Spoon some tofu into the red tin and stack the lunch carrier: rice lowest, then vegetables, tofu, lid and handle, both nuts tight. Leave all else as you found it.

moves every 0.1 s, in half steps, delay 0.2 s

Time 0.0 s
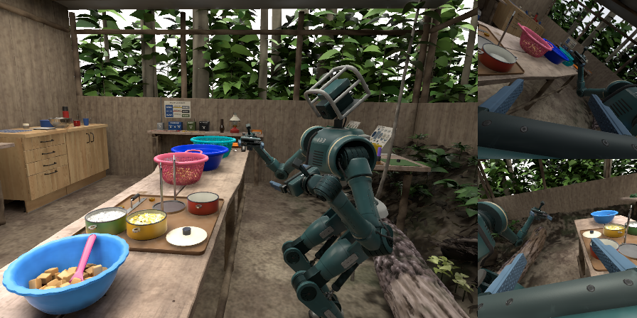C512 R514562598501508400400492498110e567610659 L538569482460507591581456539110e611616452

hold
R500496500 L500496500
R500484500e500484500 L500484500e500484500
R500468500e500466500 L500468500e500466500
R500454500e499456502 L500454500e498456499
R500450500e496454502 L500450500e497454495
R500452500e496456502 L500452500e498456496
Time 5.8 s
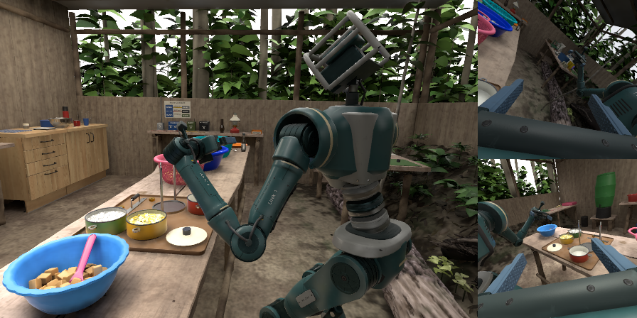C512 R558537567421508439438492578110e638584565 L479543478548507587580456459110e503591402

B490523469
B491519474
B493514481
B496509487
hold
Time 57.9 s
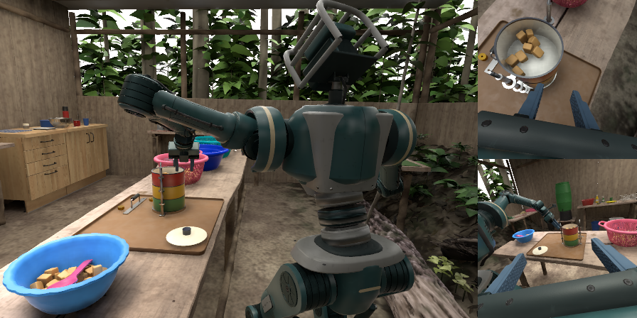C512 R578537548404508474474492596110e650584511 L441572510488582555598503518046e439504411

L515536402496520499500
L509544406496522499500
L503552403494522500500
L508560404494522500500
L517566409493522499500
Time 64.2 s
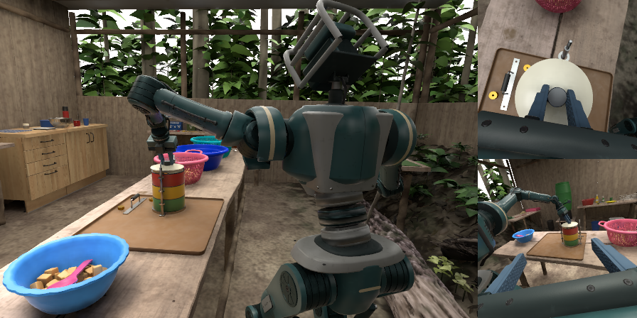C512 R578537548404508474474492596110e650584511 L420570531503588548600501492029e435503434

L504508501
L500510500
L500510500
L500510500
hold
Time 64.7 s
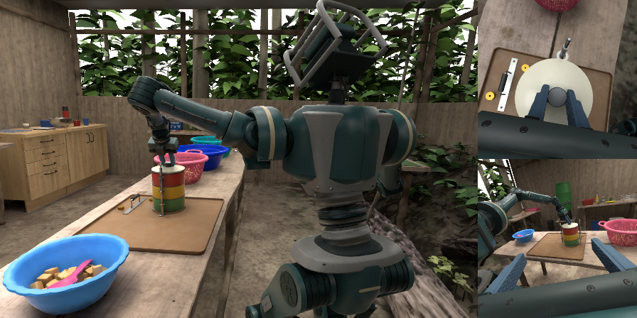C512 R578537548404508474474492596110e650584511 L421572531503587549600501492029e435503434

hold
hold
L500504500500500500513
hold
hold
L498504499
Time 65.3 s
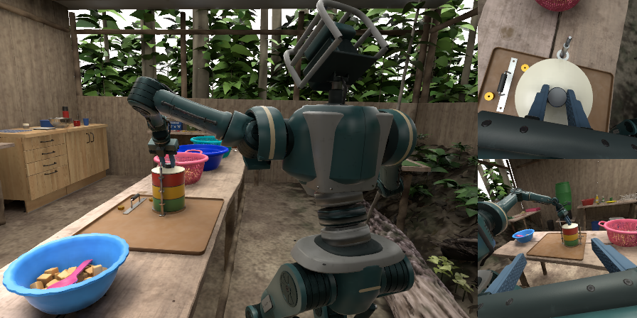C512 R578536548404508474474492596110e650584511 L421573531503587549600501492031e435504434

hold
hold
L496486492
L496466483
L499440486
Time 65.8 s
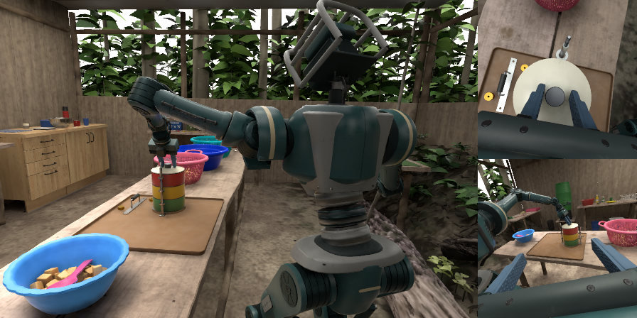C512 R578537548404508474474492596110e650584511 L421573531503587549600501492042e435504434

L499428489
L500436494
L498452499
L500474500
L502492501
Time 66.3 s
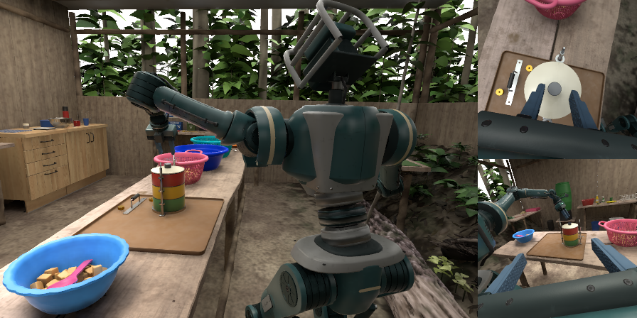C512 R578536548404508474474492596110e650584511 L421557528503587549600501492042e436501429

hold
hold
B501500499
B505500490
B513501473
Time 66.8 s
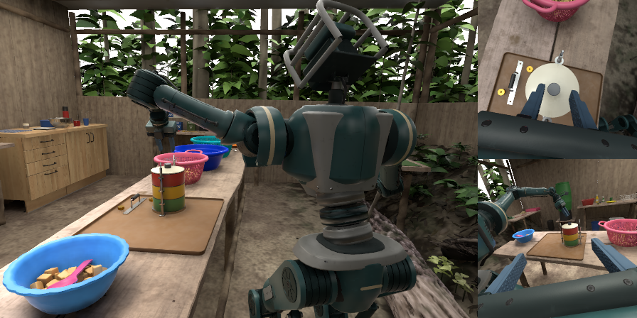C512 R578536548404508474474492596110e650584511 L421555528503587549600501492042e437500429

B522502456
B528503445
B530503441
B527502444
B522501454
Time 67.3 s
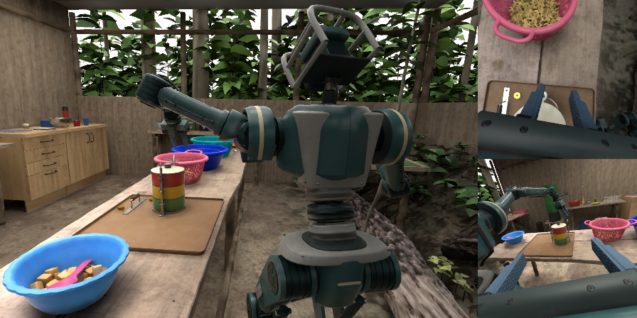C512 R591537555401508488488492599110e656584509 L432555558510587548598501478042e434500452

B514501470
hold
hold
hold
hold
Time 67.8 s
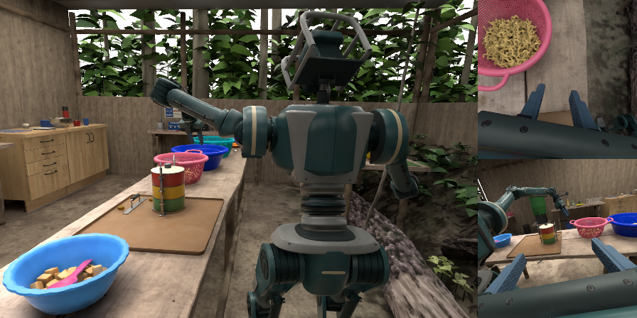C512 R602537559400508500500492600110e662584505 L444555581516587546594501467042e434499481

hold
hold
L498498499500500500492
L489488491
L477478481502498501500
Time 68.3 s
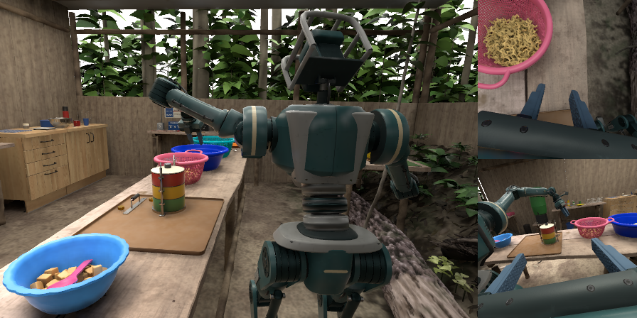C512 R601536558400508500499492600110e662584505 L444555580516587546594501467042e434500480

L456480465505496504500
L441488450506494505500e482530438
L431500442506494505500e492514433
L428510439506494505500e502498433
L422518434505492507500
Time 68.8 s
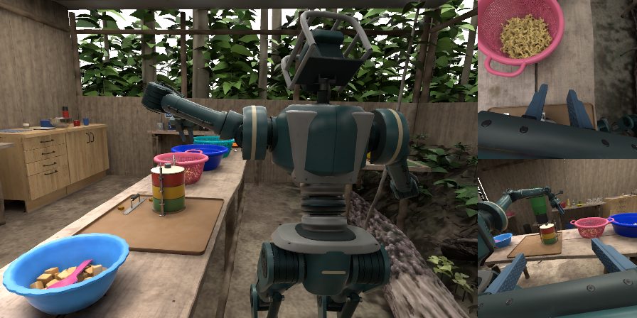C512 R601536558400508500499492600110e662584505 L433551571512586550595504470034e431504470

L415524430505490507500
L415532428506492505500
L415540428508492506500
L416548432506490508500
L419556434505490507500
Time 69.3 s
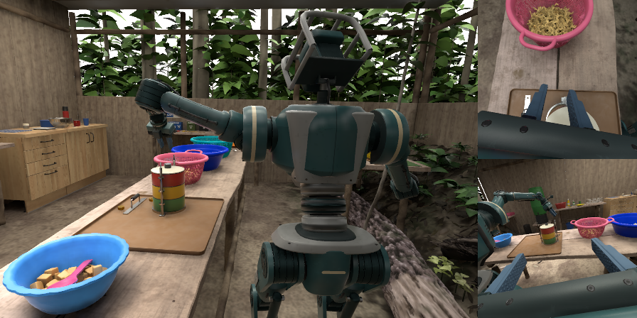C512 R602537558400508500499492600110e662584505 L411558552504583556597511478034e433503452

L425564439506490505500
L431572442508492506500
L439582448506492508500
L450592457505492507500
L463600469503492505500
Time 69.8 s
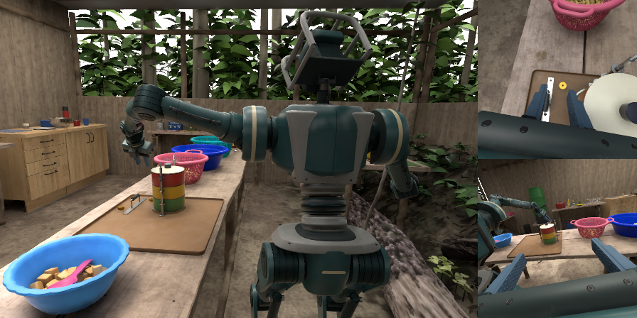C512 R602536558400508500499492600110e662584505 L390575534494579562597518487034e434508442

L479600482505494504500
L489586491503496503500
L495564496
L498536499
hold
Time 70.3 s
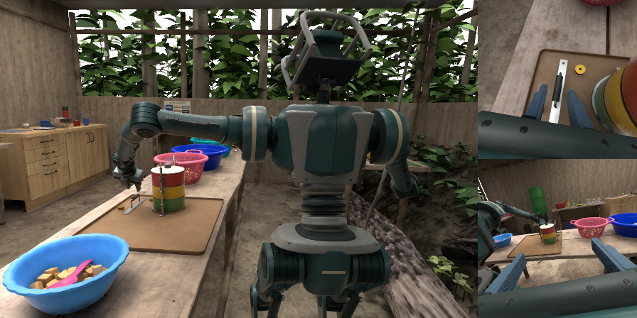C512 R601536558400508500499492600110e662584505 L383601529488576564597522492034e431520443

hold
L501500498
hold
L499504502
L498516506499498502500
L498528512
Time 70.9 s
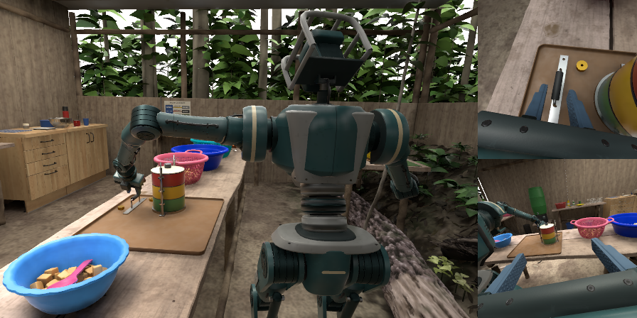C512 R602537558400508500500492600110e662584505 L383604529488576564597522492034e430522444

L497534519
L496532526
L496530526
L496526520
L497514510
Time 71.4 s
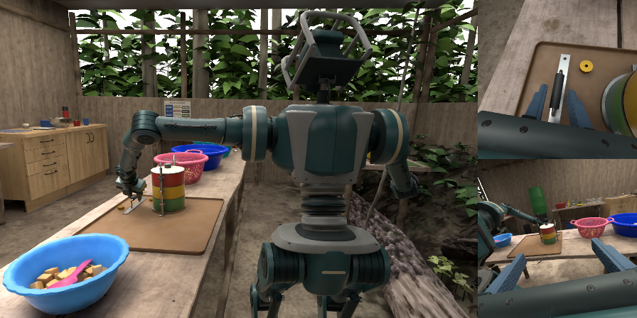C512 R601537558400508500500492600110e662584505 L382611534487576563597522493034e428526450

L499504504499500502500
hold
L500500500500500500466
L500500500
hold
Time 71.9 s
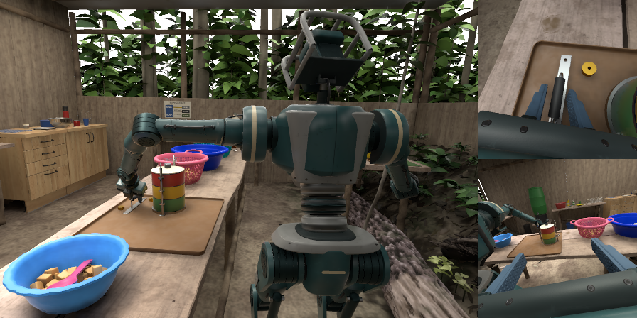C512 R602537558400508500500492600110e662584505 L382614536486576563597523493034e427528454

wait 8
L501502498
hold
hold
L501482498
L501458498
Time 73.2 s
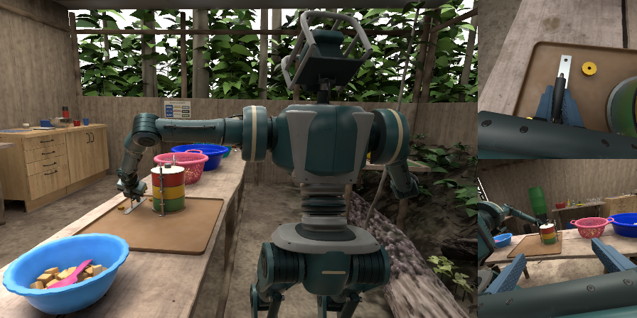C512 R602537558400508500500492600110e662584505 L382614536486576563597523493016e427528454

L497428500
L500412500
L500406500
L503406503e512468473
L513416500
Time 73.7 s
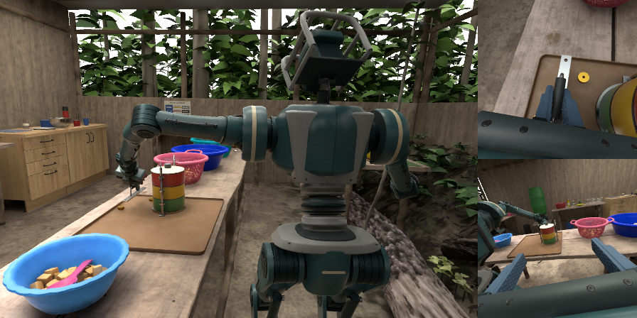C512 R601537558400508500499492600110e662584505 L382598535486577563597523493016e429521449

L525422498
L542424497500502500500
L556424495
L563428493
L567430492
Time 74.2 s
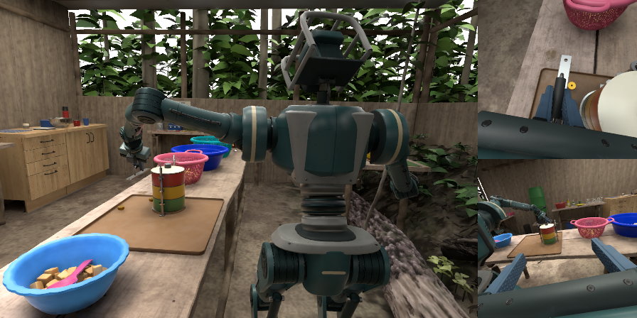C512 R601536558400508500499492600110e662584505 L389575535486577563597523493016e434510441

L570434491
L572438493
L572446493
L570456491
L556474493
